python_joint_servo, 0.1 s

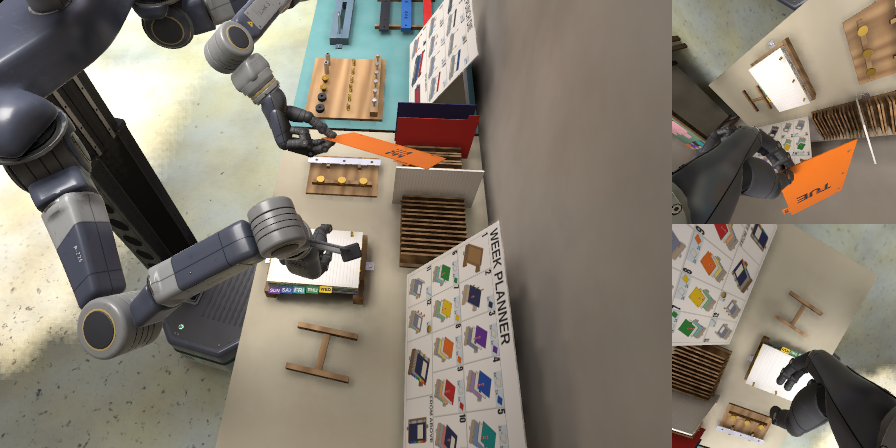R joints 40 70 -60 82 81 -102 129, 530 -142 264, 5 84 -54, -3 -54 -84, 29, tips 15 25 124, 24 69 125, 6 69 126, -10 40 66, -22 40 59. L joints 24 100 -81 115 58 -82 -58, 491 28 359, 96 14 -25, 13 56 82, 0, tips 15 -42 124, 23 -53 125, 7 -52 125, -10 -43 56, -22 -42 51. Torso joints 628. Base. Camera 694 -528 956, -19 52 -84, 96 28 -5
right.servo_j([0.705, 1.227, -1.043, 1.429, 1.414, -1.786, 2.252])
right.gripper.move(0.029)
right.move_thumb(0.015, 0.025, 0.124)
right.move_index(0.024, 0.069, 0.125)
right.move_middle(0.006, 0.069, 0.126)
right.move_ring(-0.010, 0.040, 0.066)
right.move_little(-0.022, 0.040, 0.059)
left.servo_j([0.420, 1.745, -1.409, 2.016, 1.020, -1.426, -1.009])
left.gripper.move(0.000)
left.move_thumb(0.015, -0.042, 0.124)
left.move_index(0.023, -0.053, 0.125)
left.move_middle(0.007, -0.052, 0.125)
left.move_ring(-0.010, -0.043, 0.056)
left.move_little(-0.022, -0.042, 0.051)
torso.move(0.628)
base.move(0.000, 0.000, 0.000)

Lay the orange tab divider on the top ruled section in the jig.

right.servo_j([0.641, 1.353, -1.022, 1.397, 1.501, -1.780, 2.406])
right.gripper.move(0.030)
right.move_thumb(0.015, 0.024, 0.124)
right.move_little(-0.021, 0.040, 0.059)
left.servo_j([0.360, 1.778, -1.421, 2.000, 1.041, -1.467, -1.022])
left.move_thumb(0.019, -0.067, 0.111)
left.move_index(0.021, -0.041, 0.120)
left.move_middle(0.005, -0.038, 0.117)
left.move_ring(-0.011, -0.043, 0.056)
left.move_little(-0.021, -0.041, 0.051)
